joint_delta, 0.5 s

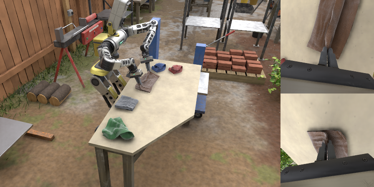R joints 104 62 -125 142 -127 64 2, 345 -196 815, 37 8 -92, -93 6 -37, 5. L joints 104 37 -124 135 47 -47 23, 353 49 816, 34 -39 -86, -93 -3 -36, 4. Torso joints 323. Base. Camera 831 -1738 1803, -25 79 -56, 95 30 1

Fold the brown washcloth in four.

R395503506516362516555499 L420498490516365449561499
